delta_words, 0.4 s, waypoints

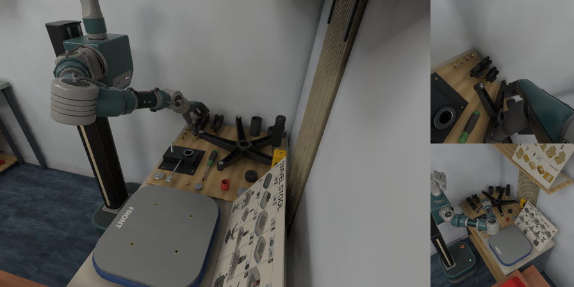R -63 511 886, 40 91 7, 21 -17 96, 96, tips 15 -12 123, 21 106 124, 4 106 125, -13 107 122, -28 104 102. Base. Camera 1429, 1 57 82, 100 -2 0

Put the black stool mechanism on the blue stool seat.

R left 84 down 63 near 8 tipnear 5 cw 1 tipleft 24t500500500i500500500m500500500r500500500l500500500 B500500500
